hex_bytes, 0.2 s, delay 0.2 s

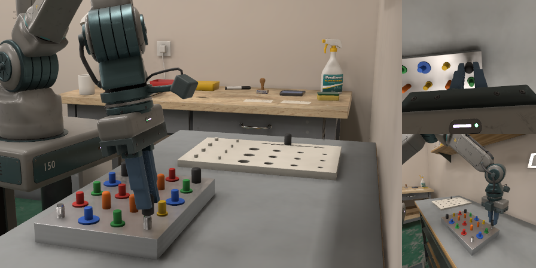R -74 239 678, 17 98 -6, -31 0 -95, 16. Camera 315, 0 22 98, 100 0 0

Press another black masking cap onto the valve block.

7E780787A800800800FFB
